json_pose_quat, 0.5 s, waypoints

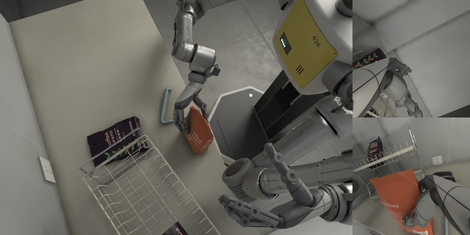R 487 95 127, -11 81 -58, 99 14 0, 60, tips 12 11 134, 25 87 135, 6 88 135, -11 87 131. L 520 334 557, 50 -85 17, -87 -49 8, 104, tips 9 10 133, 25 -112 135, 7 -113 135, -11 -113 131. Camera 689 359 1047, -15 -32 -94, -95 32 4
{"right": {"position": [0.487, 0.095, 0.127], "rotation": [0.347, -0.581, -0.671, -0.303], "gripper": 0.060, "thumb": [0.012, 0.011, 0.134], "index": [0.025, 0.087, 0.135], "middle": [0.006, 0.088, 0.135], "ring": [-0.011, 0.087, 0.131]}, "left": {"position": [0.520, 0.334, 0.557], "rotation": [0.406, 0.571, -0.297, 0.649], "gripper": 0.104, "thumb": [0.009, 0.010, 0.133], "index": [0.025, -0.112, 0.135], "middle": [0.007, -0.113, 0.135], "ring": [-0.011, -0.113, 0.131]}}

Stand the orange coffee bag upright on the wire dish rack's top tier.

{"right": {"position": [0.487, 0.095, 0.128], "gripper": 0.042, "thumb": [0.012, 0.017, 0.134], "index": [0.025, 0.078, 0.135], "middle": [0.007, 0.079, 0.135], "ring": [-0.011, 0.076, 0.132]}}
